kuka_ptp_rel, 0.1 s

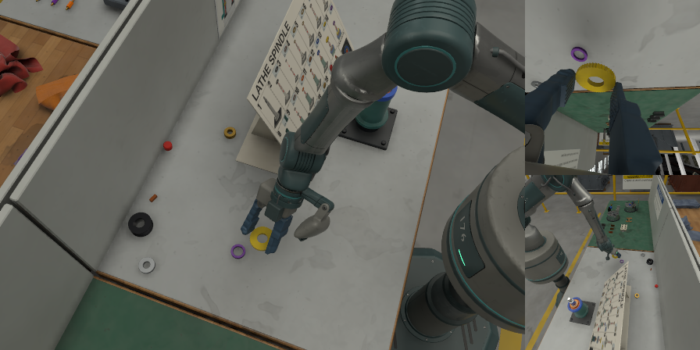R joints 14 58 107 78 33 -137, 577 -2 113, 23 49 -84, -78 61 14, 56. Torso joints 344. Base. Camera 591 341 1116, 0 -46 -89, -100 -2 1

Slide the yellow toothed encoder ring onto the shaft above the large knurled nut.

PTP_REL {A1 2.73, A2 -1.75, A3 1.46, A4 -3.33, A5 1.05, A6 0.56}
GRIP(48.7)
